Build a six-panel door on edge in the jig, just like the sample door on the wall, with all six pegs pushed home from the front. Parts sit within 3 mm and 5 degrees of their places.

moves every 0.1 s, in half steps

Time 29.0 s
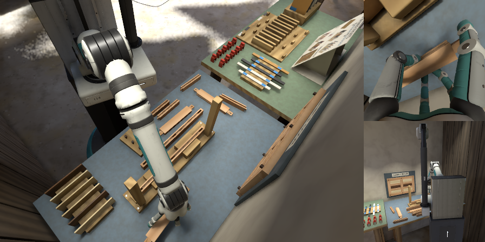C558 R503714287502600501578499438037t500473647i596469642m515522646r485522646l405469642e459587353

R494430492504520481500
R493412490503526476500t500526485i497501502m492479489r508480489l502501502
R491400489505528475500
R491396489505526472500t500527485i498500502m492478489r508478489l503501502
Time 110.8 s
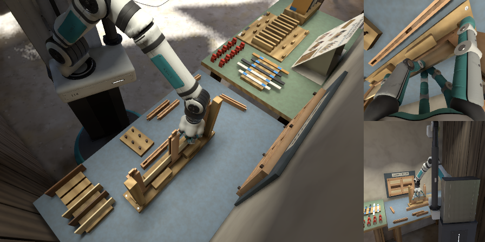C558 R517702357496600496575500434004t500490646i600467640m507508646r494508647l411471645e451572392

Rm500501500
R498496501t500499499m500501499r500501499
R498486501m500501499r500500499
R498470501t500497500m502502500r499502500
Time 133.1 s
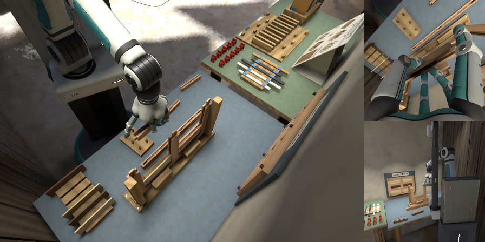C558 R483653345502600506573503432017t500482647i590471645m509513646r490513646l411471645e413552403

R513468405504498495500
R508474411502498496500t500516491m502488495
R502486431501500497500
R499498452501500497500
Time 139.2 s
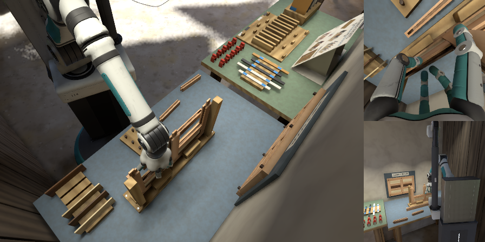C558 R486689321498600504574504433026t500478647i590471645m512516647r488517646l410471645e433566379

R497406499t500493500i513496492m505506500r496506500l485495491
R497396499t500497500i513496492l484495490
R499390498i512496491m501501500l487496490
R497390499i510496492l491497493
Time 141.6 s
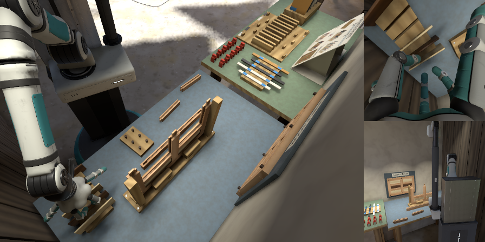C558 R427692288501600501575500434037t500474647i612463630m516521647r485522646l388463630e409567366

R468548495l499500499
R480530499
R490512499
R496502501
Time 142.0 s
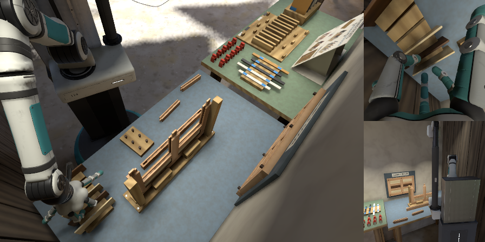C558 R422699287501600501575500434037t500474647i612463630m516521647r485522646l388464630e407570362

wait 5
R501500502
hold
hold
hold
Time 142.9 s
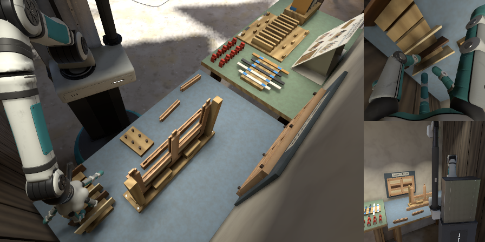C558 R422700287501600500575500434037t500474647i612463630m516521647r485522646l389464631e408570362

R498512501t500504500m497497500r501498500
R498530501498500501500t500505500m496496500r502497500
R498544501t500505500m496496500
R501548502t500505500m497495500r502496501
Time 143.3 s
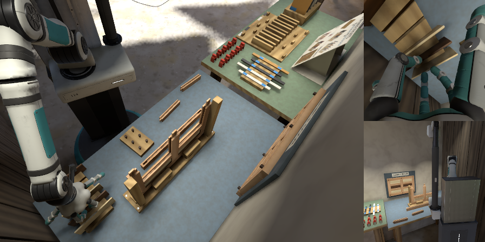C558 R422705287500600500575500434029t500478647i612463630m513518647r486519646l389464631e408572359

R499546503t500505500m497495500r502496500
R498538501t500505500m497495500r503496500
R498528501t500505500m496495500r503495500
R498518501t500505500m496495500r503496500
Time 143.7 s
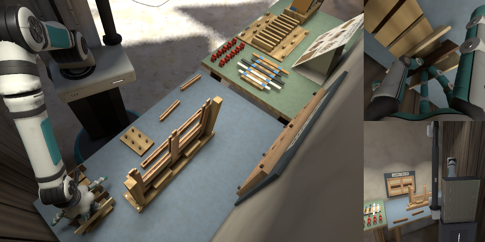C558 R422714287500600500575500434018t500484647i612463630m510513647r489515647l389464631e409576355

R499508503t500505500m496495499r503496500
Rt500505500m496495499r504495500
Rt500505500m496495500
Rt500501500m500499500r504495500
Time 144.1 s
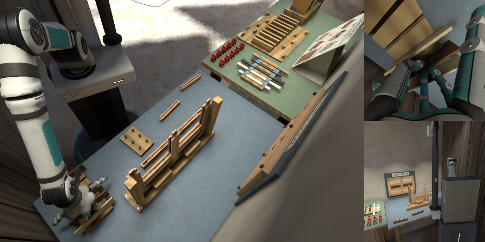C558 R422715287500600500575500434007t500489647i612463630m506509648r492511648l389464631e409577355

Rt500500499r504494499
R498498501r506493501
R498486501t500505498m496496498r505494500
R498470501t500510495i499501501m493492495r505494493l501500500
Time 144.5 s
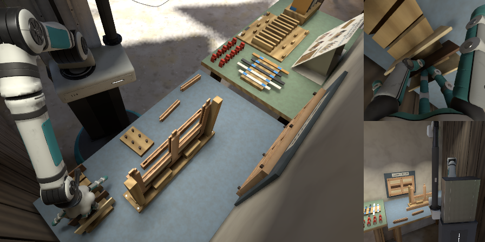C558 R422715287500600500575500434006t500488647i612463630m507509648r494508650l389464631e409576355

R498446501t500515492i496502504m491489492r508490488l504501503
R498428501t500515491i493502506m490488491r508489488l506502505
R500424500i493502506m491489492l505502504
R500436500i493502505r508489492l503501503
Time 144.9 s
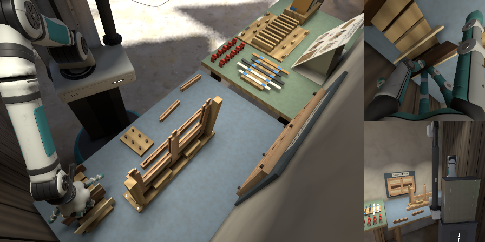C558 R422703287500600500575500434003t500490647i607465635m506507647r494507647l397466637e408570362

R498462501i495502504l502501501
hold
Rl502501501
Rl505502503
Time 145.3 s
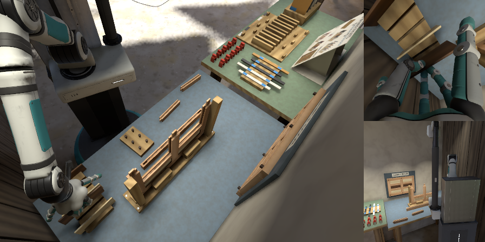C558 R422697287500600500575500434003t500490647i600468640m506507647r494508647l400468640e407568364

R501496502t500513492i499500500l506502504
R505488504
R510476508m491488492l504501502
R519456514i496501502l502500501
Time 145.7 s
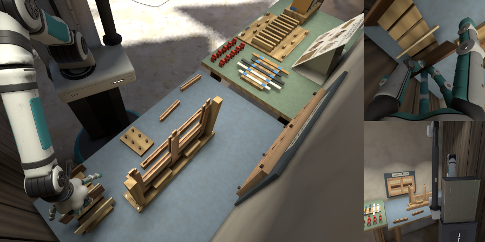C558 R423694288500600500575500434003t500490647i599468640m506507647r494508647l406470643e408567365

R528438520i495502503
R536424529i494502503l501500500
R539416537
R538410542i496501502m491488491
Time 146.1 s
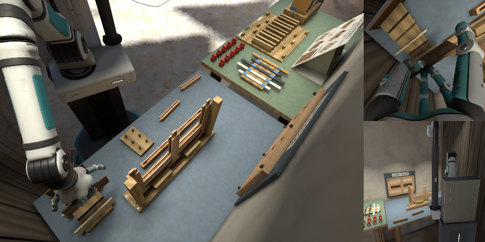C558 R431680293500600499575500434003t500490647i593470643m506507648r494507647l408470644e409561376

R536410543i496501502l502501501
R537414545
R541418543
R549420537502500499500
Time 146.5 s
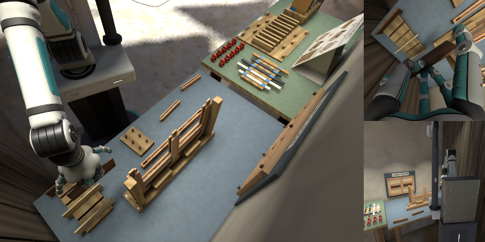C558 R438663301500600499575500433003t500490647i589471645m506507647r494507647l410471645e408555389

R556420533503500498500
R561424529503502498500
R565426529503502498500
R571434530502500496500
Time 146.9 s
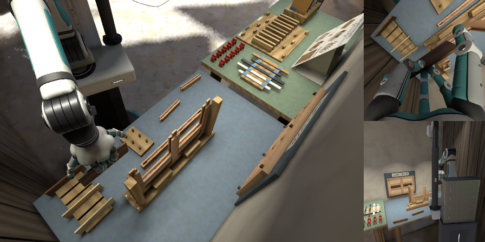C558 R453645309501600501574500433003t500490647i589471645m506507647r494507647l410471645e408553395

R573444530502500496500
R579462531503500498500
R584478533503500498500r507490493l501500500
R587494533503500498500
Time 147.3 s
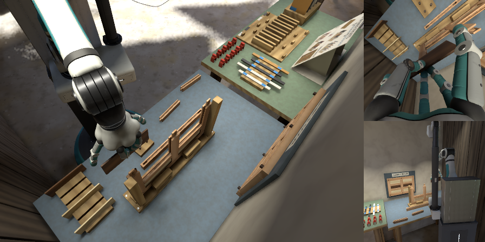C558 R470637315502600502574500433003t500490647i589471645m506507647r494507647l410471645e412553396

R582502532503500498500
R562510528
R542514523
R522512514
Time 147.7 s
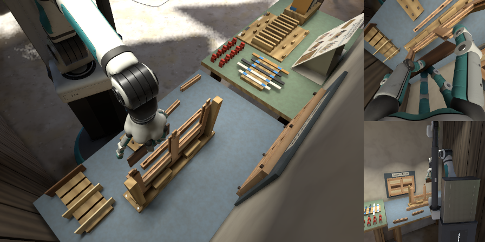C558 R485639321503600504574501433003t500490647i589471645m506507647r494507647l411471645e418555394

R508510504
R500506500502498499500
Rm491487491
hold
